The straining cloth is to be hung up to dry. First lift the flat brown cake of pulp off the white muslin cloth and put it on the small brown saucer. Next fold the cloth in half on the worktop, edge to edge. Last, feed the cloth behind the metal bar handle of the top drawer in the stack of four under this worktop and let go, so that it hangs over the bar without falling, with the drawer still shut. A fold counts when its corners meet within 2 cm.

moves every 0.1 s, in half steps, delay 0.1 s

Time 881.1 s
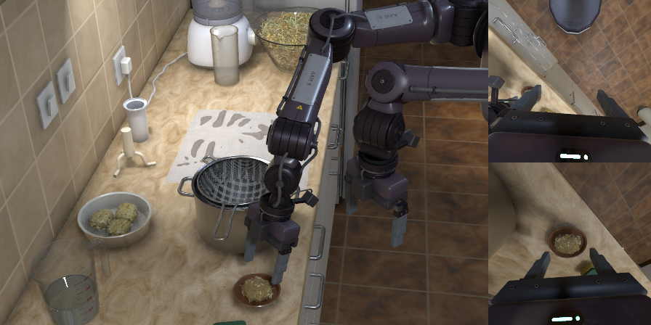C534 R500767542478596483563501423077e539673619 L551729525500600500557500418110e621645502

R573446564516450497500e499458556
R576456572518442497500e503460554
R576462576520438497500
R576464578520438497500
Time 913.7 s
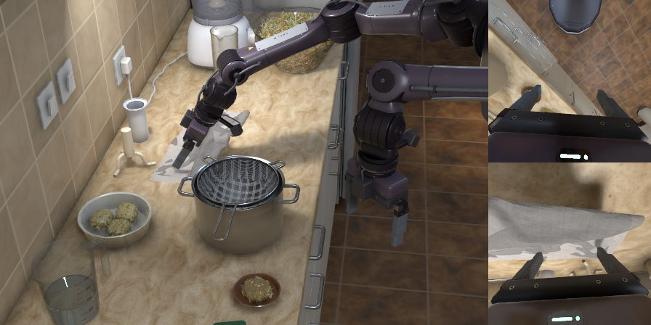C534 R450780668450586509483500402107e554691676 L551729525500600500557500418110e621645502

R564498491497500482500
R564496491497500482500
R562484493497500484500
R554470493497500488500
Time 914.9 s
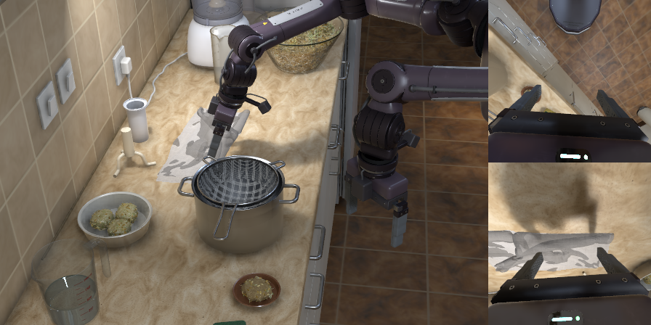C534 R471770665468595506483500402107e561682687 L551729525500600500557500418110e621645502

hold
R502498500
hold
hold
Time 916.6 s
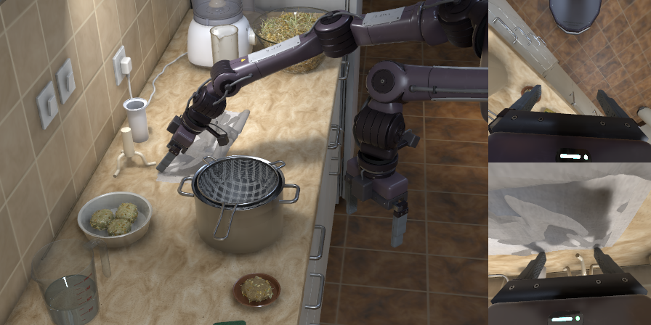C534 R437782665441580509483499402095e549697666 L551729525500600500557500418110e621645502

R506500496
R504500494500500500510
R504500492
R506500494500500500505
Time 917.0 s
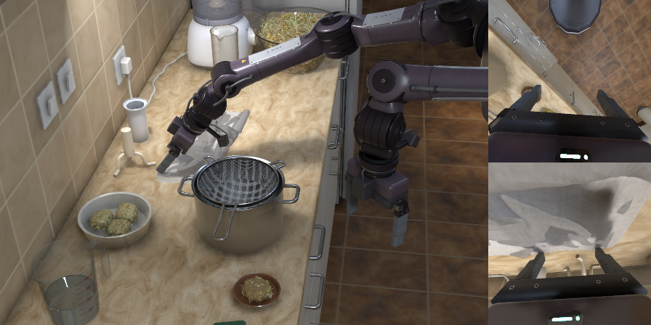C534 R437782665441580510483499401105e549697665 L551729525500600500557500418110e621645502

R506500492
R506500494
hold
hold
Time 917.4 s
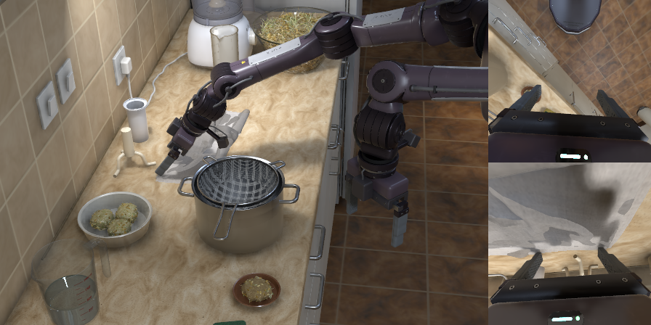C534 R437782664440580510483500402110e549697665 L551729525500600500557500418110e621645502

hold
R506496496
R506490496498500500494
R506480498
R512468497500502498475
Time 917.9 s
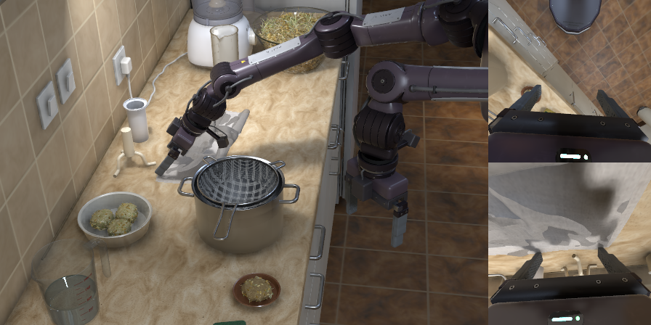C534 R437781663441580510483499402110e549697665 L551729525500600500557500418110e621645502

R523452487498510494500
R537442476495520488460
R556454463493532480470
R570474452493542476469e480490469
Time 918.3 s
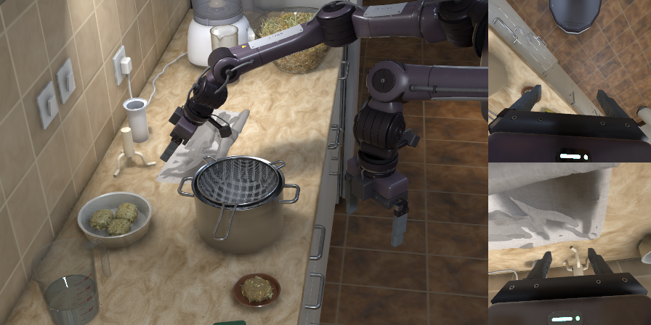C534 R442771660447584514472498404064e550692670 L551729525500600500557500418110e621645502

R562488457493538478500
R544492468495526484500
R527496485497514490500
hold
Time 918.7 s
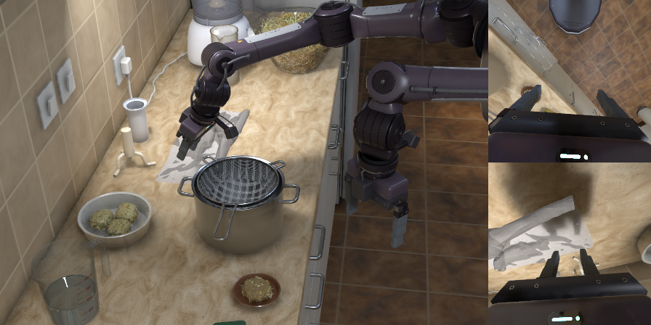C534 R453769651463591521450499414040e547691666 L551729525500600500557500418110e621645502

hold
hold
R512518497498496496500
R518538495495490490500
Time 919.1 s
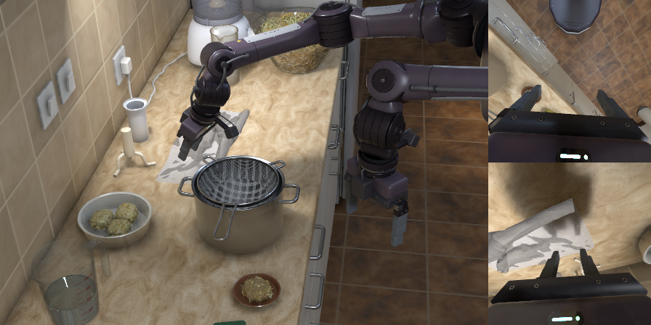C534 R454769652465591520449500414040e547691665 L551729525500600500557500418110e621645502

R518548495495490490500
R514548497496494494500
R510540499
R506526500
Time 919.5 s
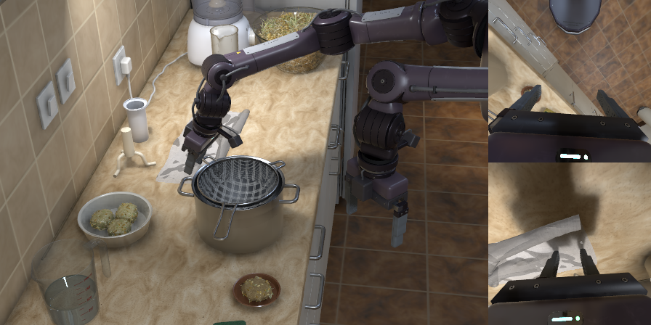C534 R456780651470594516454500411040e547694663 L551729525500600500557500418110e621645502

R506510498
R506500500500500500500
hold
hold
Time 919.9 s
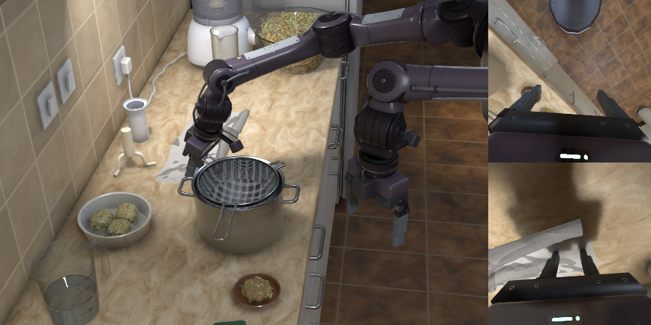C534 R457782651469594515454500411040e547695662 L551729525500600500557500418110e621645502

hold
R504502500500500500490
R504502500500500500490
R504502500500500500490
hold
R506502500500500500490
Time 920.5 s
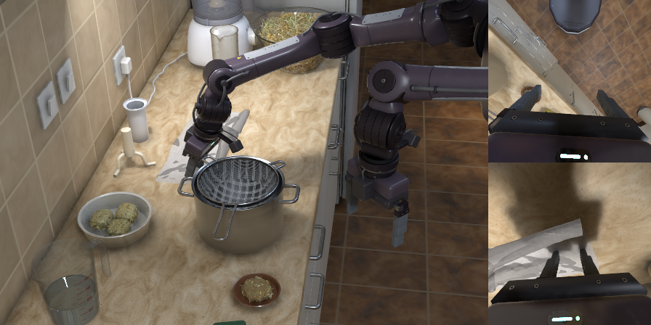C534 R456782651470594515454500411034e547695661 L551729525500600500557500418110e621645502

R506502500500500500490
R506502500500500498490
R506502500500500498490
R504502500500500500490
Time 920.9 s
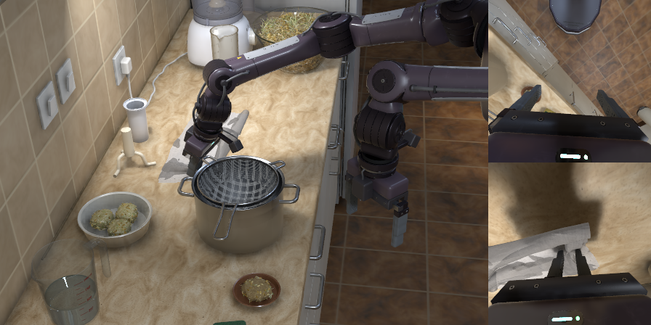C534 R457782651470594515454500411021e546695661 L551729525500600500557500418110e621645502

R504502500500500500490
R506502500500500500494
R506502500500500500495
hold
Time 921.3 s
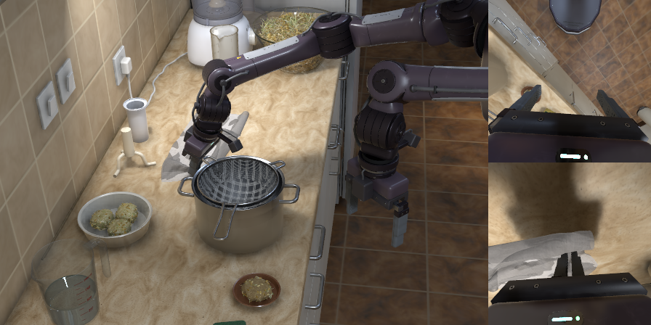C534 R456782651470594515454500411006e546695661 L551729525500600500557500418110e621645502

hold
L504498500
R506492502e495490488 L504490500e494494506
R506476502e495474488 L502474500e494478506
R504458500e495462488 L504458500e494464506
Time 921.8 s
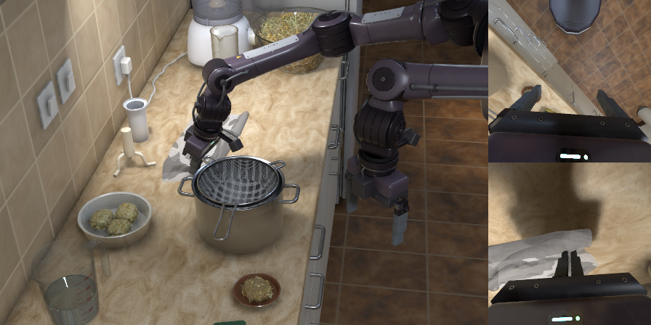C534 R457781651470594515454500411005e546694661 L551727525500600500557500418110e621644502

R506446498e496458492 L506448500e496458506
R506444500e496460492 L506450500e494460508
R504452500e495464488 L506458500e492464508
R504460500e495464486 L504462500e492466506
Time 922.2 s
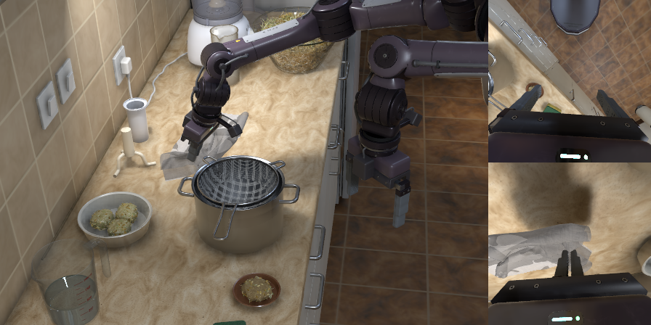C534 R457770651470594515454500411005e547685662 L551717525500600500557500418110e621635502

R504464500e495464486 L502464500e492466506
R504470500e495468484 L504472500e492468504
Re495482484 L506486500e492484504
hold
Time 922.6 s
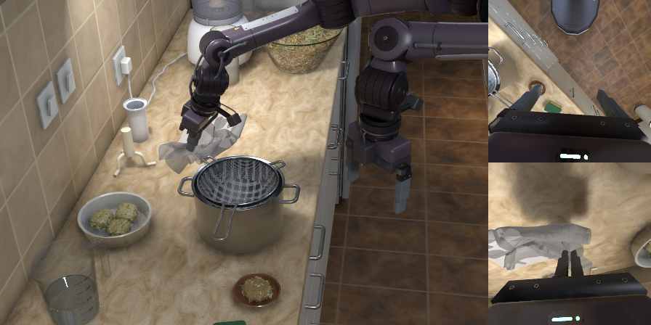C534 R456764651470594515454500411005e546677662 L551710525500600500557500418110e621626502

R506496498 L504500500
hold
hold
hold
R512470505500486498500
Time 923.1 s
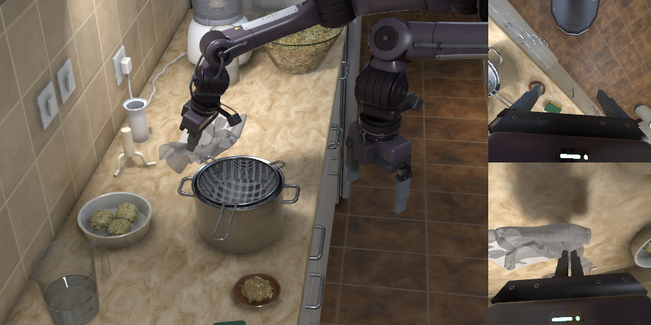C534 R456764651470594515454500411005e546676662 L551710525500600500557500418110e621626502

R521442513500470496500
R527418517498462496500 L506498500
R531404512498460496500
R530394504500474498490
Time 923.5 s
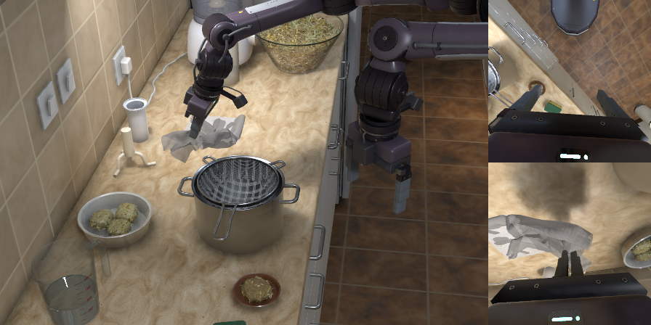C534 R459753653470595509472500404004e550671671 L551710525500600500557500418110e621626502

R528390493
R527390485500500502500
R525394483500500502500
R521420489502500502500
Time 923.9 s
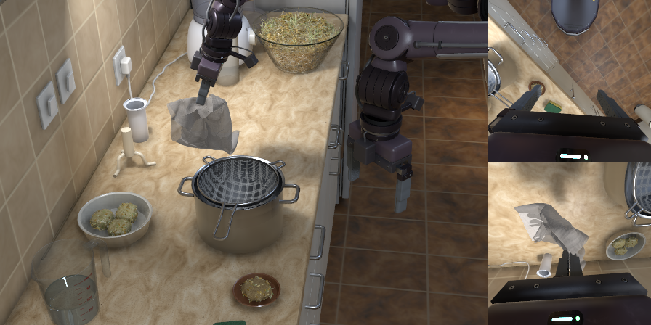C534 R465730652469595505483500401002e554663679 L551710525500600500557500418110e621626502

R518446491e498478502
R516458493500500502500e500464502 Le494502506
R516460493e502460504 Le494502506
R518460493e502462502 Le494502506
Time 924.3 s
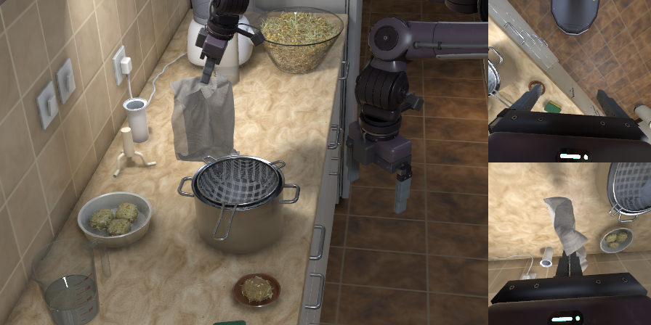C534 R469716650467594506483500401002e555657681 L551710525500600500557500418110e621626502

R528468491500500504500e508474508
R541482486502500508500e519490519
R551492483502500508500e523498521
R553494481500500508500e523502521
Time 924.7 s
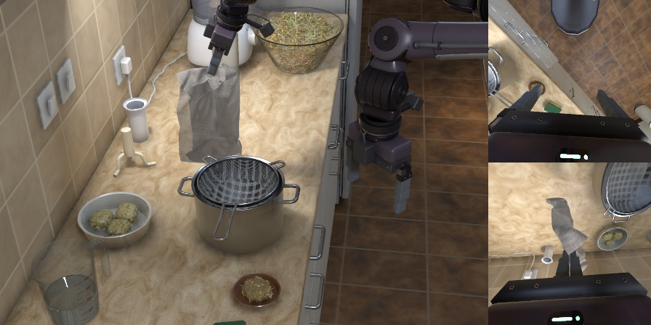C534 R474711648464593507483501401002e559652685 L551710525500600500557500418110e621626502

R565514475501500510500e527516527
R581538470503500512500
R589552469503500514500
R589554469501500514500
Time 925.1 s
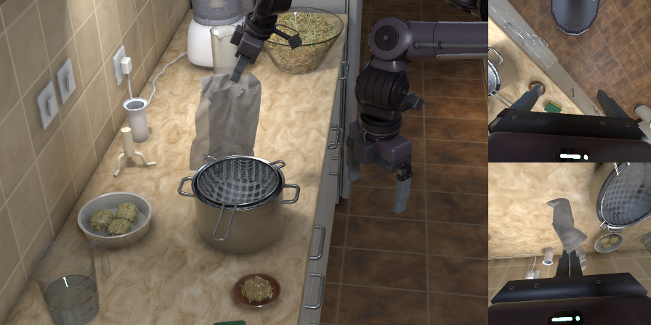C534 R488714643457590508483501401002e566656692 L551710525500600500557500418110e621626502

R585560470501500516500
R579566470503500518500
R571572470505498520500
R565576471503498520500
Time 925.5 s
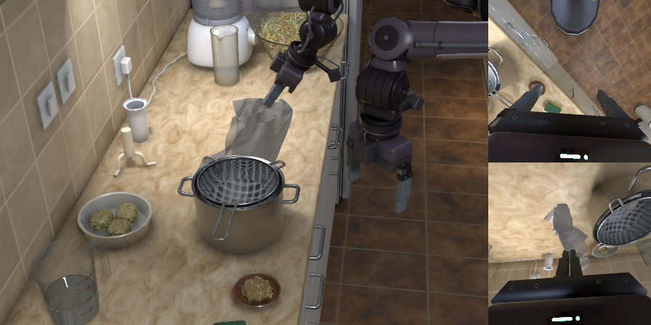C534 R506728636446584510482500402002e573659697 L551710525500600500557500418110e621626502

R563580471503500522500
R561580473503500522500
R551566475503498518500
R539548478501498514500e466506472
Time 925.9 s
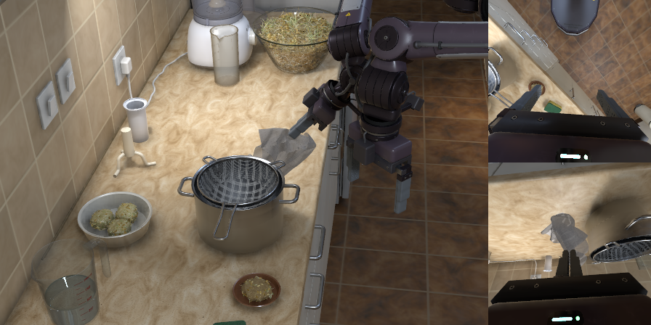C534 R520746630433573512483500402002e567659693 L551710525500600500557500418110e621626502

R533540480501500512500e458504462
R529538482503500514500e439502437
R533550478503500520500
R532558468503500528500
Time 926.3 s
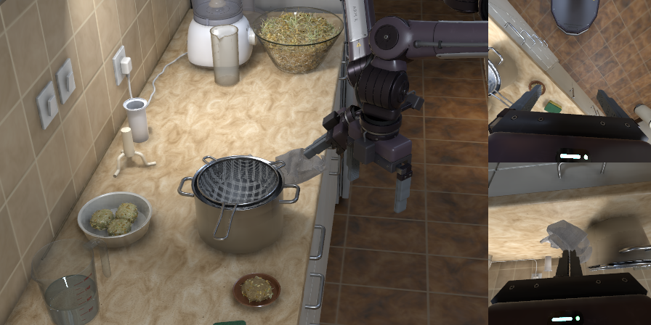C534 R528757626426566514483501402002e557660683 L551710525500600500557500418110e621626502

R540566460506498532500
R548574455506498534500
R542578458506500538500
R528582466506500544500
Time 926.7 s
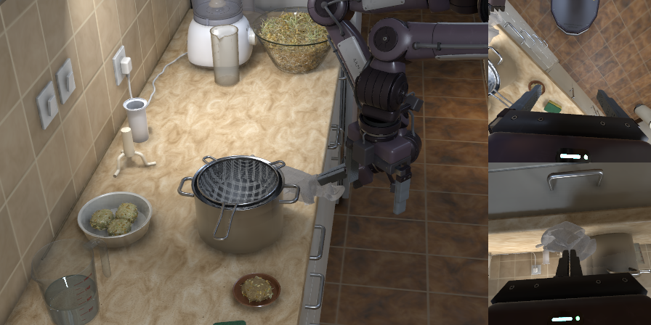C534 R535772618412546515483501401002e544678653 L550710525500600500557500418110e621626502

R513576475506498542500
R501560482506498534500
R495538490503500522500
R498516498503500510500
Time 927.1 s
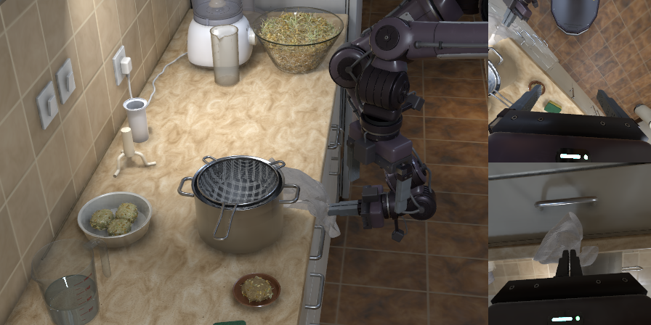C534 R538788613403516517483500401002e555703633 L551710525500600500557500418110e621626502

hold
hold
hold
hold
hold
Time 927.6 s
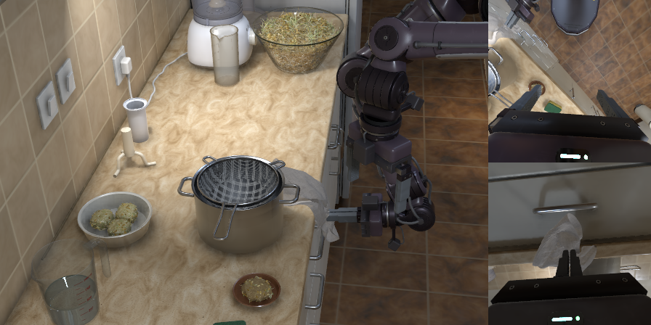C534 R538791612402512517483500401002e557706632 L551710525500600500557500418110e621626502

R500498498
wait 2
R502498500
hold
R502498500502498500500
R500502498518494499500
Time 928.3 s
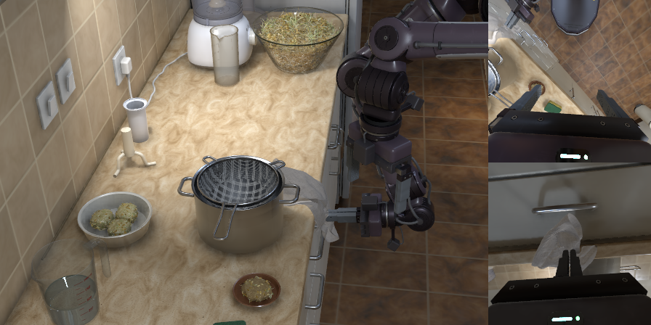C534 R537791612402512517483501401002e557706632 L551710525500600500557500418110e621626502

R498504494536490498500
R498506492546486498500
R496506492550484497500
R496508492552484497500
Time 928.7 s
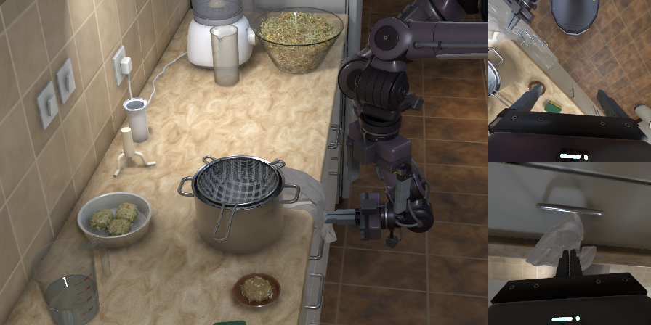C534 R536792611401510512490524403002e558707631 L551710525500600500557500418110e621626502

R496508492552484497500
R496508492552484497500
R496510492552484499500
R490518493548482507500
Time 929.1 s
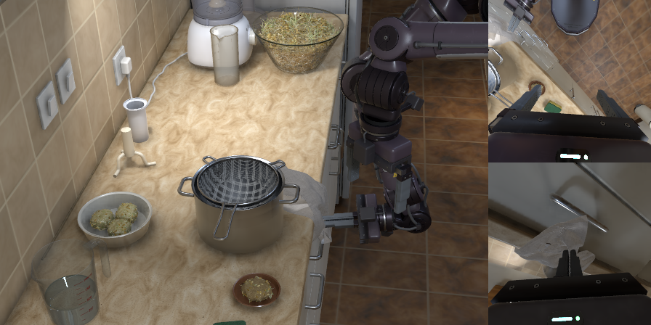C534 R535794610400509503503560420002e559708629 L551710525500600500557500418110e621626502

R484524493541480514500
R476516497523488519500
R474506501507496518500
R484502503
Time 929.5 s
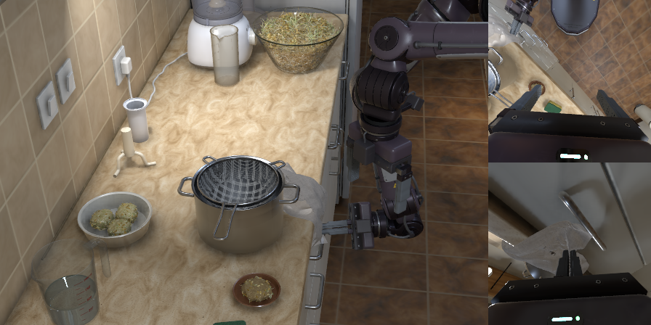C534 R531798608400499492504581442002e565713624 L551710525500600500557500418110e621626502

R496500502500500502500
hold
hold
R498504500486504501500
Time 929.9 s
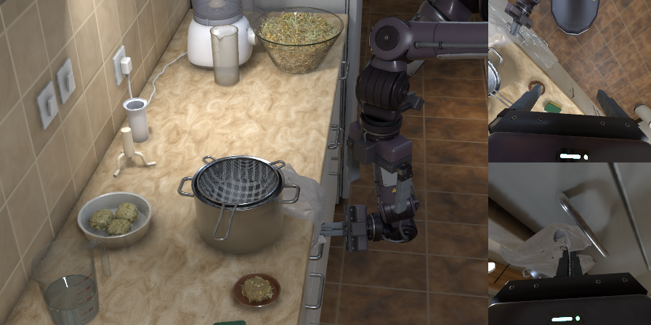C534 R529799609400495492501582442002e567714623 L551710525500600500557500418110e621626502

R498512502474506499500
R502516504470506498500
R500516504468508498500
R500514502468508500500
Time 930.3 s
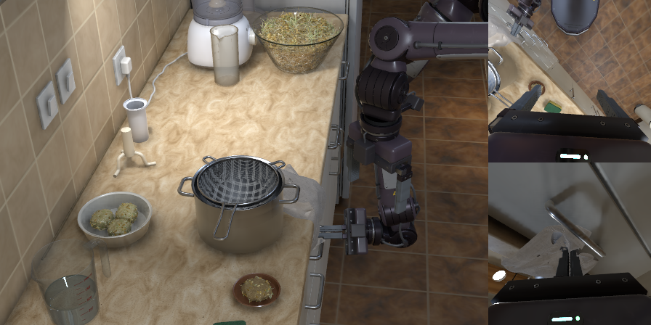C534 R528801609400495496499572430002e569716623 L551710525500600500557500418110e621626502

R500508502468506502500
R500506504468506500500
R500504504470506500500
R500504504470506502500
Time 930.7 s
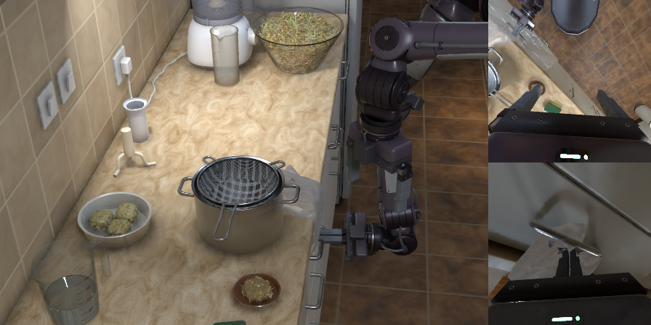C534 R528804610400495503495552415002e573719623 L551710525500600500557500418110e621626502

R500504504468508502500
R500504506468508500500
R500504506468506500500
R500504504468506502500
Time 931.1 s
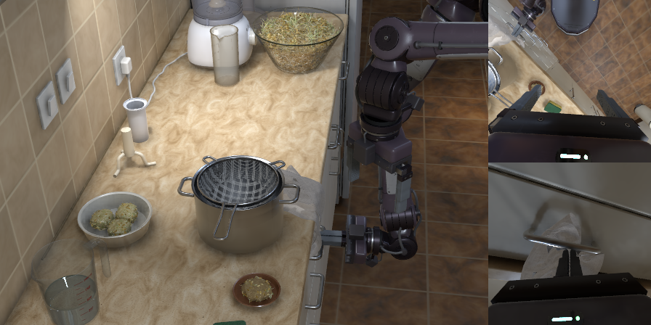C534 R528805611401496510489530405002e574720624 L551710525500600500557500418110e621626502

R500504504470506502500
R500506504472506501500
R500504504474506501500
R500502502484504501500
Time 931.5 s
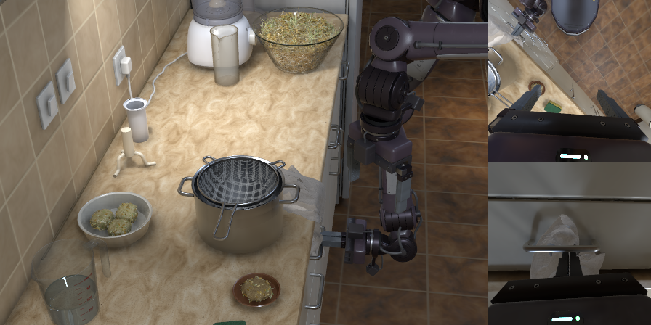C534 R528807611401498515485507401002e576721625 L551710525500600500557500418110e621626502

hold
hold
hold
hold
L501512514502506508493
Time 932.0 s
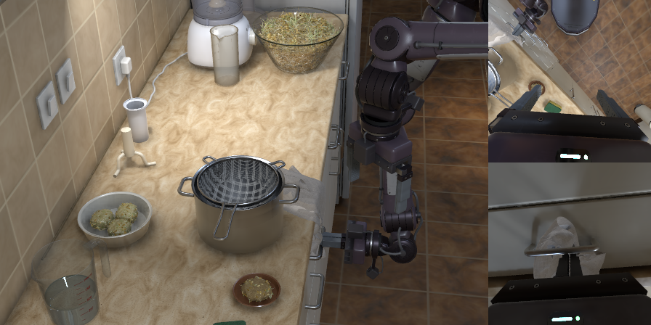C534 R528807611401499517483500401002e576721625 L551710525500600500557500418110e621626502

L498524530503512516482
L494534542505516522500
L493540552507518526471
L493544556507518528500
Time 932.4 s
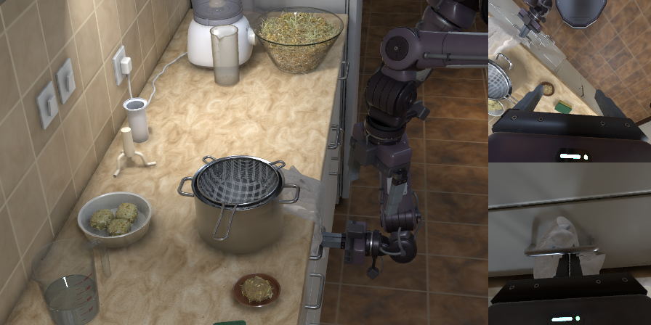C534 R529807612401499517483500401002e576721625 L549716532488599504548509413095e623629498

L491544559505520528482
L491544559505520528500e503532482
L493542558508520530489e503532484
L493540556508520530500e501536486
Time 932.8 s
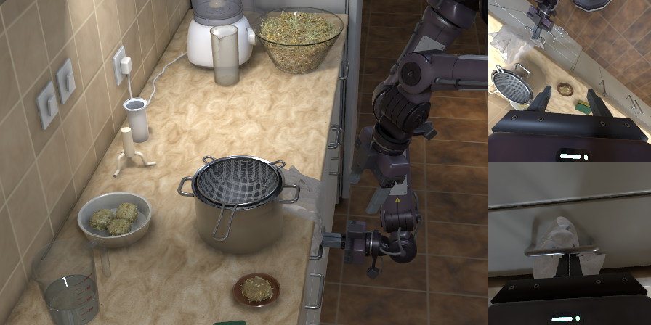C534 R528807612401499517483500401002e576721625 L547726545468594511531522408064e624636493

L493542556507522528489e497538490
L493542556507520528500
L495542558508520530489
L495542558508520530500
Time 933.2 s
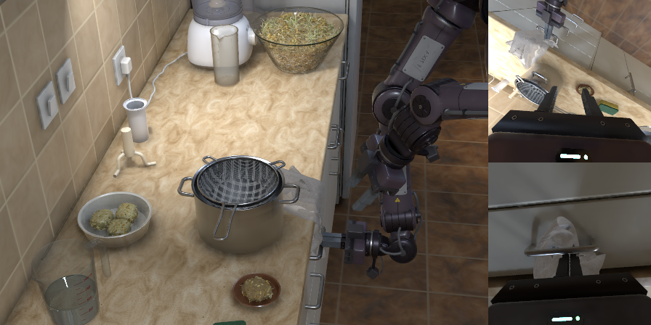C534 R528807611401499517483500401002e576721625 L545736558451584523511532406041e623644491

L495542556505520528489
L493542558505522528500e488550509
L493540558508522530490e489548513
L491540559508520530500
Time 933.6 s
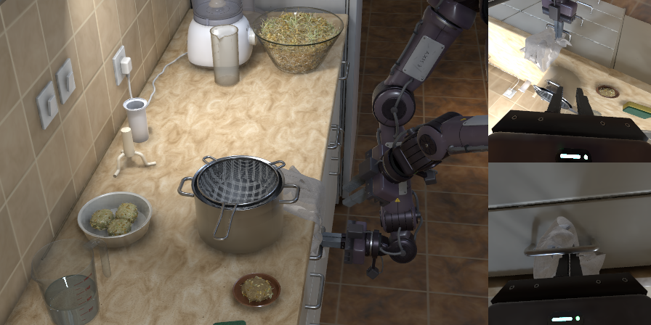C534 R528807611401499517483500401002e576721625 L543745571439571536488536407019e622655491

R500498500500500500500 L487542559505520528495
L479550567505516522500
L470556576505512516500e481586555
R500498502 L464558578505512514500
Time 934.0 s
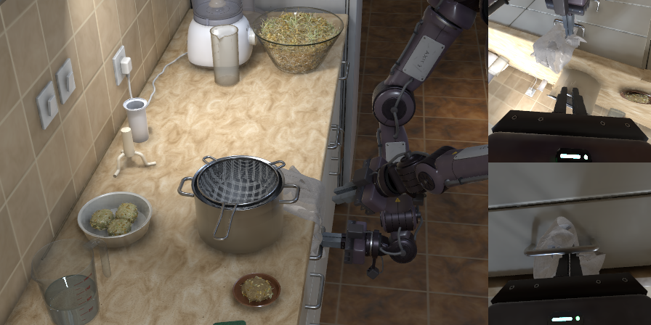C534 R528807611401499517483500401002e576721625 L539756585433557547470536412010e618669497

L462558576503512516490e490586575
L462558572503510516500e502596580
L463560566503508512500e514596585
L471558550e516576581
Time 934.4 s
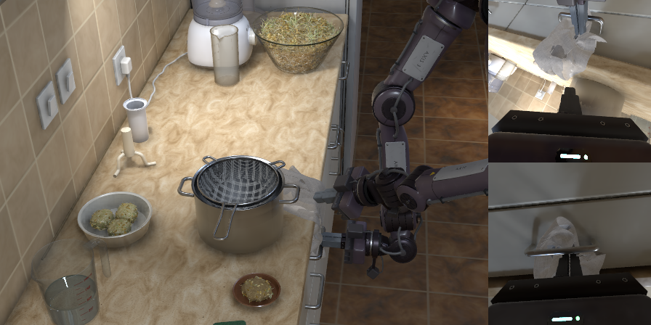C534 R529807612401499517483500401002e576721625 L530769602431549554459535416000e616689513

L482550531500502502500e518556569
L491538515e514536547
L498528504e508520532
L502514498
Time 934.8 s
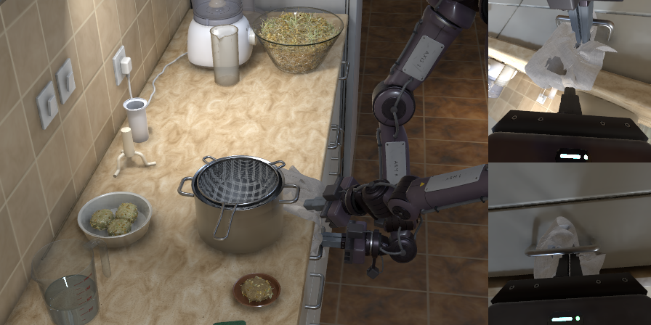C534 R529807612401499517483500401002e576721625 L525780608431547555457534416000e620702528

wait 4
L504500498
hold
hold
L504500500
hold
R500496500500500500518
